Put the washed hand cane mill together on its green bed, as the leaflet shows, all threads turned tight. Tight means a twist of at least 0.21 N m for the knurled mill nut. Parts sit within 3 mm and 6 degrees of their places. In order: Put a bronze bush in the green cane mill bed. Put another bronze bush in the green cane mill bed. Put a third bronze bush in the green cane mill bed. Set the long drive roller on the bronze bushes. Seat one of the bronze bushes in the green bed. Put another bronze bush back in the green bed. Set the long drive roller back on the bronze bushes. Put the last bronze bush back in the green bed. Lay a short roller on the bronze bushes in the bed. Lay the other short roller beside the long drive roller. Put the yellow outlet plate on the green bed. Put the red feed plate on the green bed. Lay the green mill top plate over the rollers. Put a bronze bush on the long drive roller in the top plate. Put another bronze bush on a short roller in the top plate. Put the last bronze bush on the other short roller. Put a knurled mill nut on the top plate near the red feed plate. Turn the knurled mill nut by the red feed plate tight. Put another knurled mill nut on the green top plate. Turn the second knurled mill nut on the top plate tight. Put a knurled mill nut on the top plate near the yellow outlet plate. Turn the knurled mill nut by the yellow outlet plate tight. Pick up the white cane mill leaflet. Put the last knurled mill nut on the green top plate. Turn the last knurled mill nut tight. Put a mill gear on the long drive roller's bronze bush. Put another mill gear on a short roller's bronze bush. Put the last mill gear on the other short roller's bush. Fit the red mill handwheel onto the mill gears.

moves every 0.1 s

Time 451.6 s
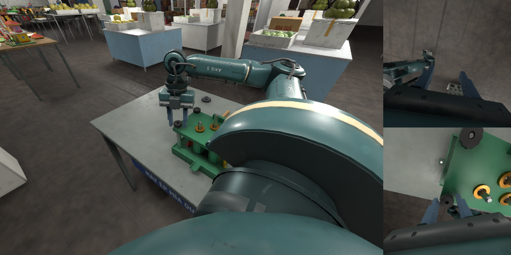C541 R487588352498599489600501497040e562542347 L390560189499600500417500556060e412538125 E446541

R501500501507445500500
R500500501507443502500
R500500501506443504500
R503499499504457503500
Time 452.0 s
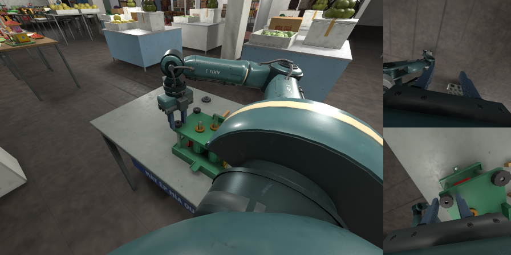C541 R487588353500600499570500571040e561543347 L390560189499600500417500556060e412538125 E446541

R510500494502480501500
R512501495
R510500500500500500500
R501500505
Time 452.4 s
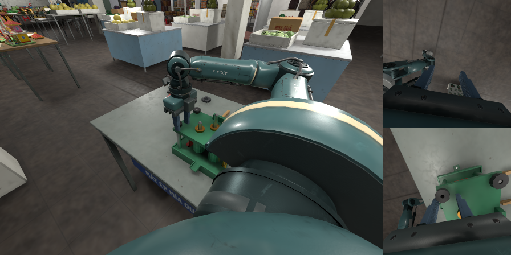C541 R491588351500600500562500578041e566541345 L390560189499600500417500556060e412538125 E446541

R491500511
R484500516
R484500519501501500500
R491500520
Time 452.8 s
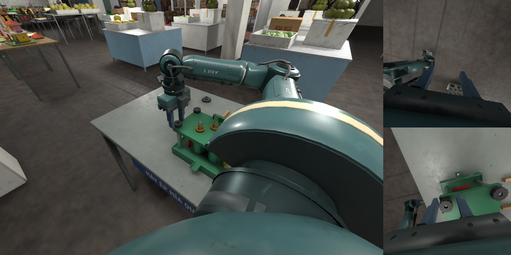C541 R485588356499600500562501579042e560544348 L390561189499600500417500556060e412538125 E446541

R502500523
R512500521
R519500514
R519500504
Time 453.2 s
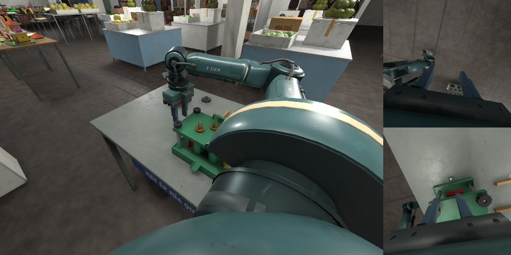C541 R490588363499600501563500578040e562543347 L390560189499600500417500556060e412538124 E446541

R519500493
R518500486
R516500484
R509500482
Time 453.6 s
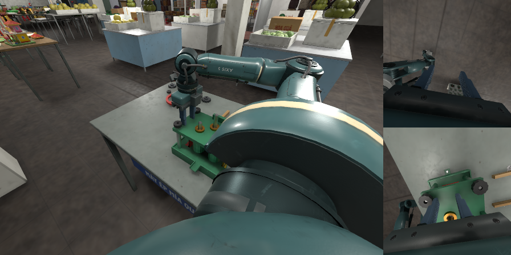C541 R497588359500600501563499578040e569540343 L390560189499600500417500556060e412538124 E446541

R499500479
R489500481
R482500486
R479500496
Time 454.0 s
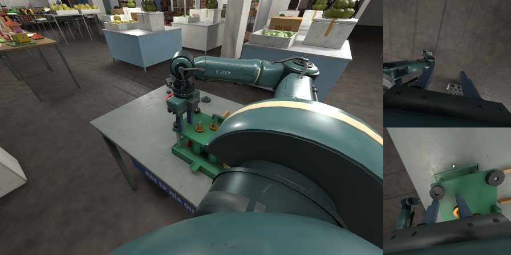C541 R494588352500600501562499578040e568541344 L390560189499600500417499556060e412538125 E446541

R479500508
R480500517
R483500519e483503509
R491499520
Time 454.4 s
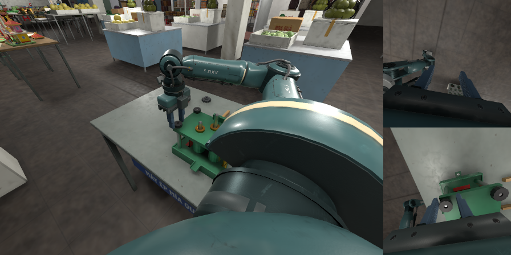C541 R486588355500600500562501579042e560543348 L390561189499600500417500556060e412538125 E446541

R501499522
R512499521
R519499515
R520500505
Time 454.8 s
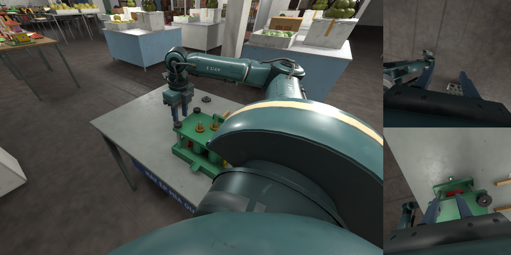C541 R490588363499600501563500578040e562542347 L390560189499600500417500556060e412538124 E446541

R519500493
R517500486
R515500484
R509500483
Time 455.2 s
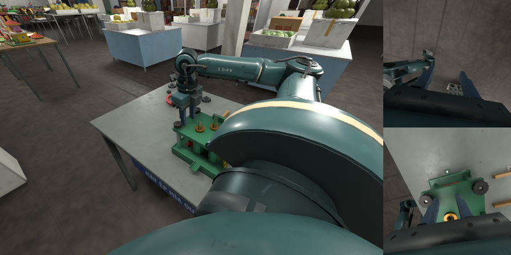C541 R497588359500600501563499578040e569540343 L390560189499600500417500556060e412538124 E446541

R499500480
R489500481
R482500485
R479500495
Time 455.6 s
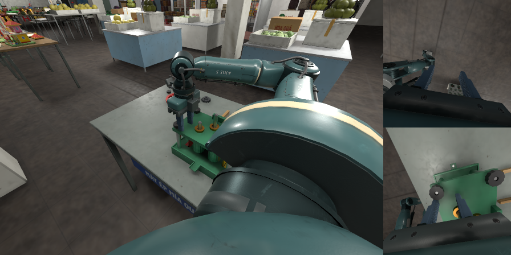C541 R494589352501600501562499578040e568540344 L390560189499600500417499556060e412538125 E446541

R478500508
R480500517
R484500518
R489500511
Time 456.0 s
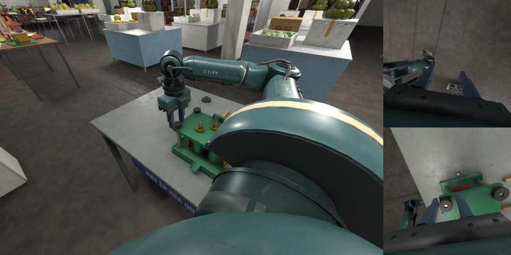C541 R485589356500600500562500578041e560543348 L390560189499600500417500556060e412538125 E446541

R496500501
R501500493
R506500490
R507499493
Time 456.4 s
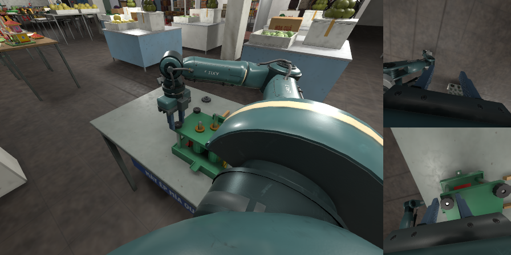C541 R487589353500600501562500578040e560543348 L390560189499600500417500556060e412538125 E446541

R504500497
hold
hold
hold
R500500500500525500460
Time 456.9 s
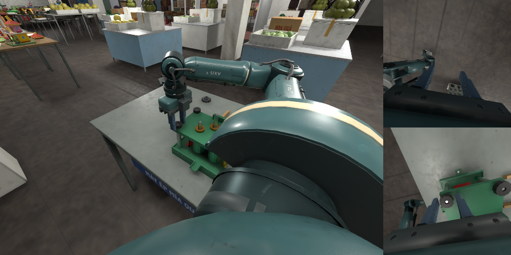C541 R487589353500600501563500578040e562543347 L390560189499600500417500556060e412538125 E446541

R500500500500549500500
R500500500500559500500
R501500501500559500500
R500500501500559500500
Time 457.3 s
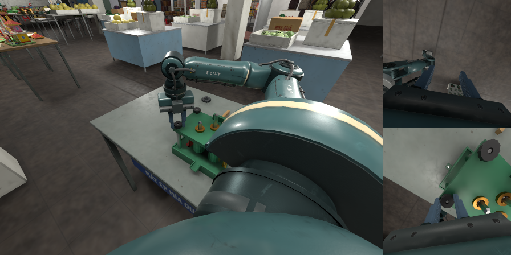C541 R487589353499600501600501510030e562543347 L390560189499600500417500556060e412538125 E446541

R500500501500559500500
R500500501500560500500
R500500501500560500500
R500500501500559500500
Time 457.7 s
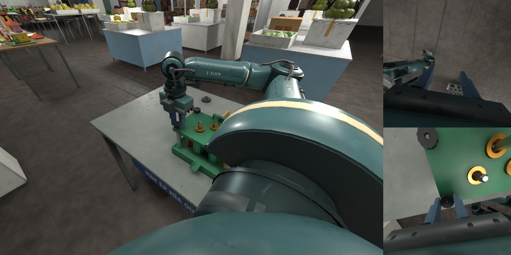C541 R487589353499600501571501429030e562543347 L390560189499600500417500556060e412538125 E446541

R500500501500560500500e500498501
R500500501500560500500
R500500501500560500500
R500500501500559500500
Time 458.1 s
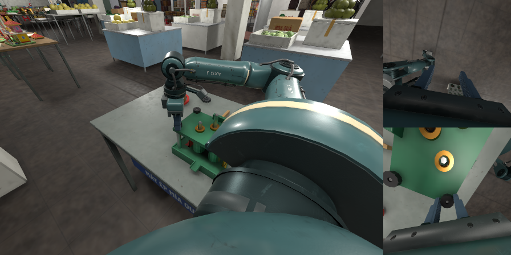C541 R487589353499600501490501401030e562543347 L390560189499600500417500556060e412538125 E446541

R500500501500560500500
R500500501500560500500
R500500501500560500500
R500500502500559500500
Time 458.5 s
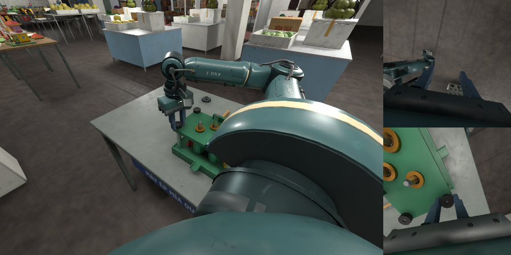C541 R487589352500600501416500446030e562543347 L390560189499600500417500556060e412538125 E446541

R500500502500559500500
R500500502500561500500e502497501
R500500500500478500500
hold
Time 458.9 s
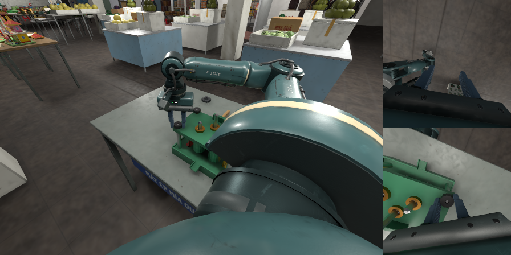C541 R487589353500600501400499507031e562543347 L390560189499600500417500556060e412538125 E446541

hold
hold
hold
R501500499500510500500
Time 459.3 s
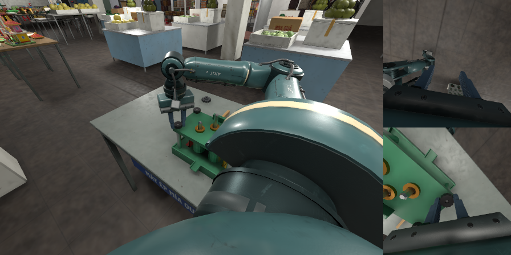C541 R487589353499600501405500468030e562543347 L390561189499600500417500556060e412538124 E446541

R501500499500522500500
R500500499500526500500
R500500499500524500500
R500500500500516500500
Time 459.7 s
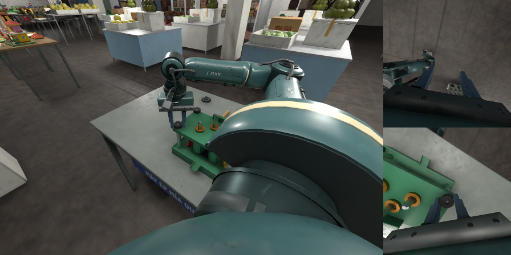C541 R487589352499600501400499497031e562543347 L390560189499600500417500556060e412538125 E446541

hold
hold
R500500500500502500511
hold
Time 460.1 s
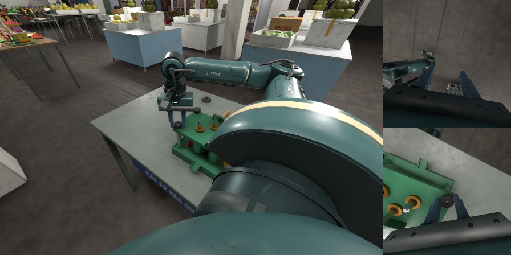C541 R487589352499600501400499502034e562543347 L390561189499600500417500556060e412538125 E446541

hold
hold
hold
hold
R500494500
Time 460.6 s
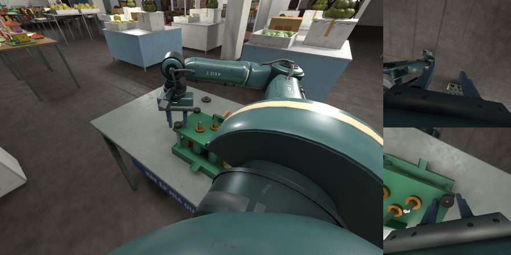C541 R487589352499600501400499503042e562543347 L390560189499600500417500556060e412538125 E446541

R500487500500500500503
R500478500
R499473500500500500510
R500477500
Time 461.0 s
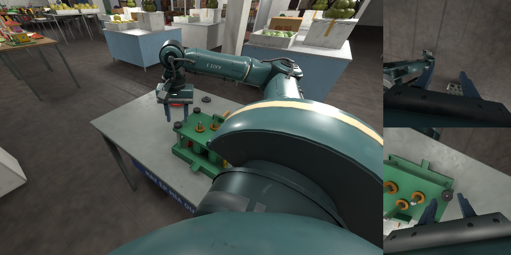C541 R487580352499600501400499503052e560542348 L390560189499600500417500556060e412538125 E446541

R500484500
R500492501
hold
hold
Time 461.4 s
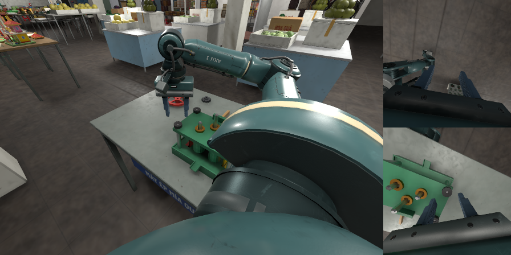C541 R487576352499600501400499503052e559542348 L390560189499600500417500556060e412538125 E446541

hold
hold
hold
R499501499
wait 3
B502500500
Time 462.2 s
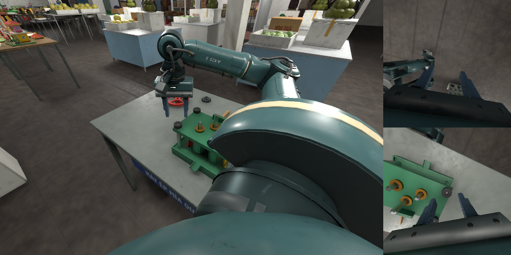C541 R487576352499600501400499503052e559542348 L390560189499600500417500556060e412538125 E446541

B508500500
B517500500
B527499499
B536499499
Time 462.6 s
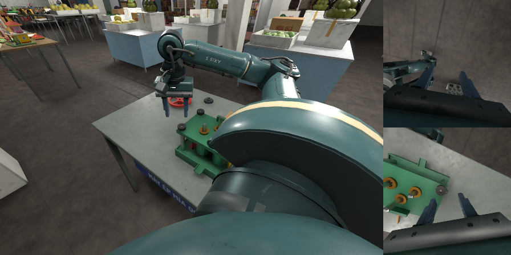C541 R487576352499600501400499503052e559542349 L390560189499600500417499556060e412538125 E446541

B543499499
B550499499
B555498499
B561498498
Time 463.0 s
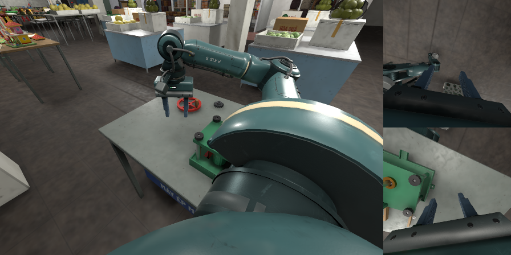C541 R487576352499600501400499503052e559542348 L390560189499600500417499556060e412538125 E446541

B565498498
B568499498
B569499499
B569498499
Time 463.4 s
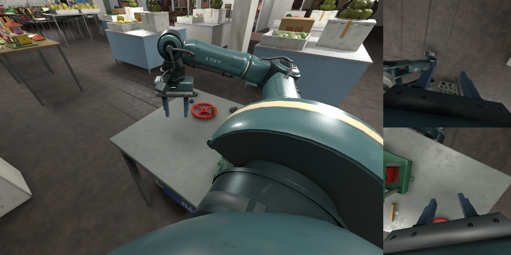C541 R487576352499600501400499503052e559542348 L390561189499600500417500556060e412538125 E446541

B569498498
B567498498
B563499498
B559499499
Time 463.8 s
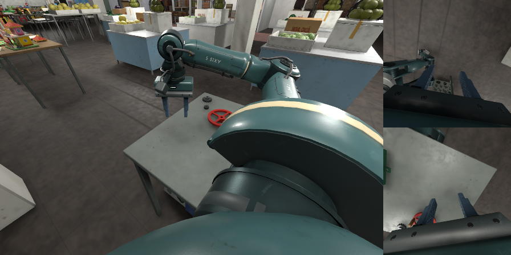C541 R487576352499600501400499503052e557542350 L390561189499600500417500556060e409538127 E446541

B553499499
B548499499
B541499499
B532499499
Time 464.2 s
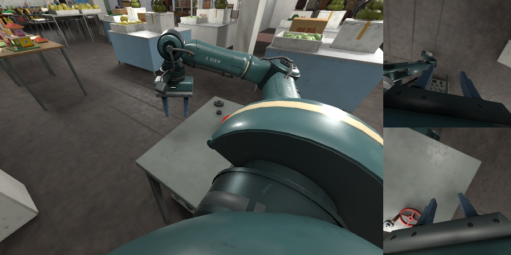C542 R487576352500600501400500503052e559542348 L390561189500600500417500556060e412538124 E446541

B523499499
B514499500
B506500500
hold
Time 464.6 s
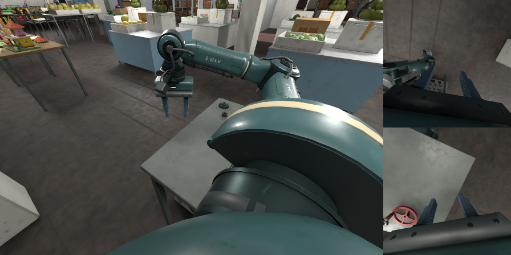C542 R487576352500600501400500503052e559542348 L390561189500600500417500556060e412538124 E446541

hold
hold
hold
R506503506500497500500
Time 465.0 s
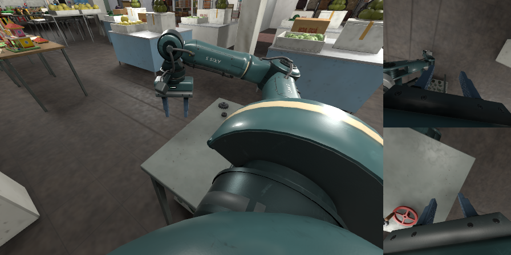C541 R487576352499600501400499503052e559542348 L390560189499600500417500556060e412538124 E446541

R513507514500494500500
R522513525500489500500
R529517533500485500500
R534519538500483500500
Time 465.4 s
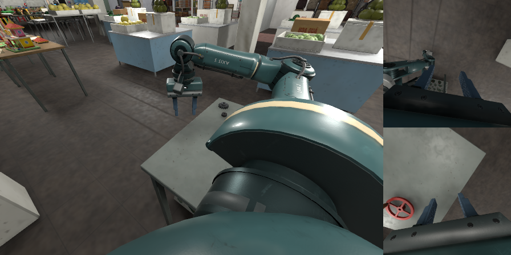C541 R496581362500600501401500488052e567540344 L390561189499600500417500556060e412538125 E446541

R536519539500482500500
R536520541500481500500
R536520541500481500500
R536521541500481500500
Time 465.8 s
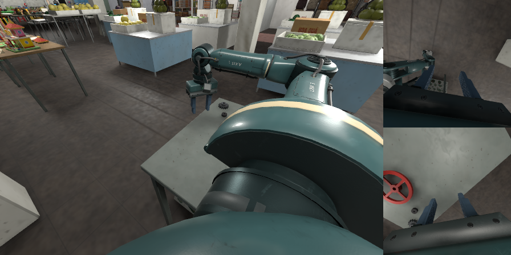C541 R511590380500600500408500461052e575537339 L390560189499600500417500556060e412538125 E446541

R537520541500481500500
R536520540501481500500
R536520540501481500500
R535521541500481500500
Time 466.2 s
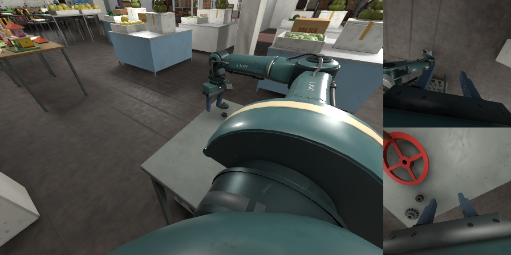C541 R528599397500600500422500437052e575537339 L390560189499600500417499556060e412538125 E446541

R535521541500481500500
R533520539501482500500
R530517535501484500500
R523513527500488500500
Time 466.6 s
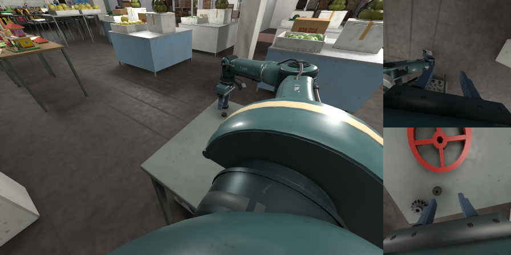C541 R543607414500600500441500419052e567543344 L390560189499600500417499556060e412538125 E446541

R513509517500492500500
R505504508
R500501503501498500500
hold
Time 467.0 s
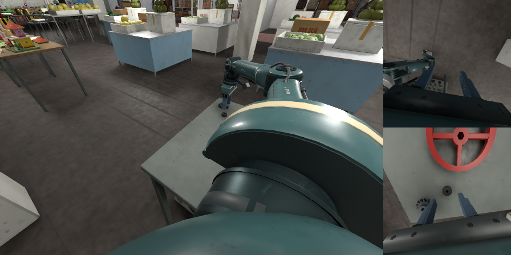C541 R547610419500600500447500415052e563545346 L390560189499600500417500556060e412538125 E446541

hold
R500507500
R500515500
R500522500
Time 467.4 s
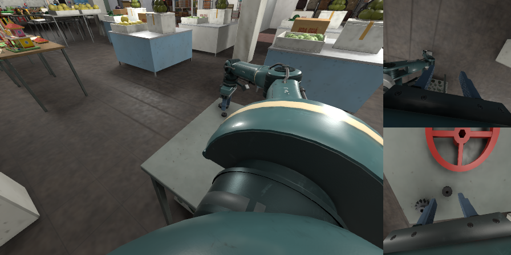C541 R546613419500600500447500415052e563546346 L390561189499600500417500556060e412538125 E446541

R500525500501501500500
R500522500
R500518500
R500514500
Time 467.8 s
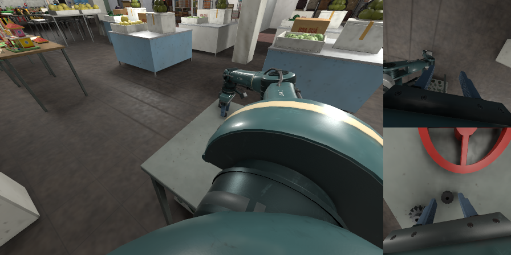C541 R547621419500600501447501415052e561549347 L390560189499600500417500556060e412538125 E446541

R500512500
R500507500
hold
hold
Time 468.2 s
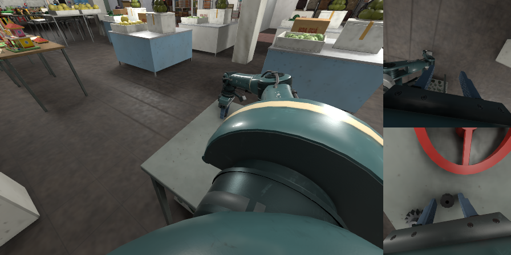C541 R546625419500600501447501415052e560550347 L390560189499600500417500556060e412538125 E446541

R500500500500500501460
R500500500500500501460
R500499500500500500460
R500499500500500500460
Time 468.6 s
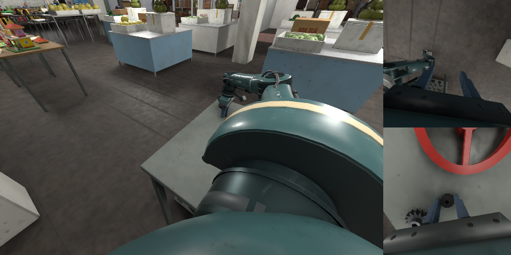C541 R546625419499600501447501415031e560550347 L390560189499600500417500556060e412538125 E446541

R500500500
hold
hold
hold
R500493500
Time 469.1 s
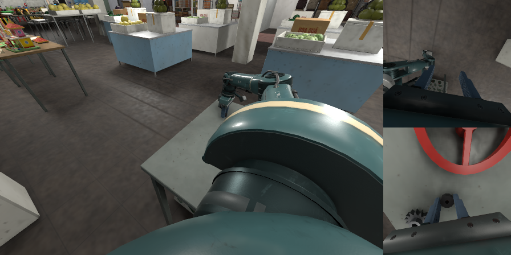C541 R546625419499600501447500415031e560550347 L390560189499600500417500556060e412538125 E446541

R500485500
R500476500
R500473500
R500476500
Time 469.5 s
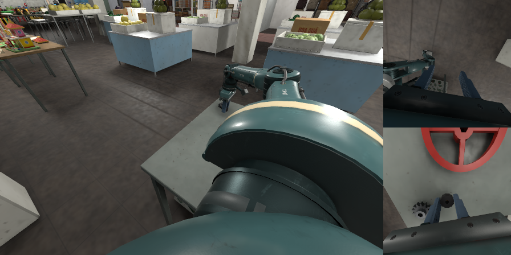C541 R547615419499600501447501415031e563547346 L390561189499600500417500556060e412538125 E446541

R500483500
R500492500
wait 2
R500500500
hold
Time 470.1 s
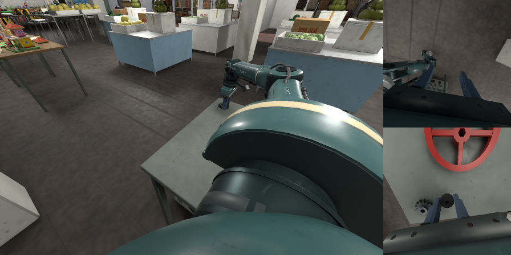C541 R547612419499600501447500415031e564546346 L390560189499600500417500556060e412538125 E446541

B499502494
B498504484
B498507472
B497510462
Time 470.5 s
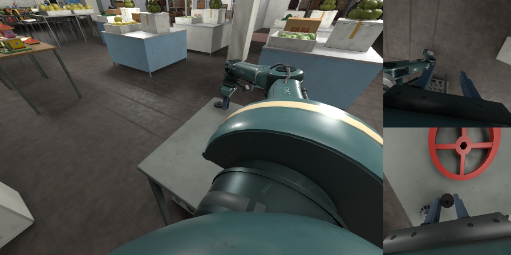C541 R546612419499600501447500415031e564546346 L390560189499600500417500556060e412538125 E446541

B496513451
B496515443
B496517435
B495518430
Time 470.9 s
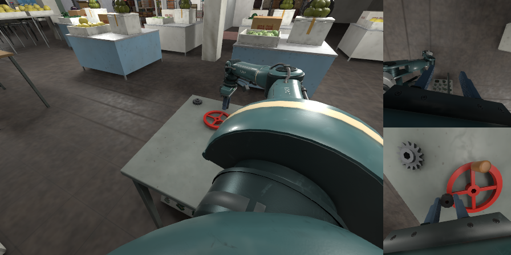C541 R546612419499600501447500415031e564546346 L390560189499600500417500556060e412538125 E446541

B495520425
B495521422
B495521421
B495520423
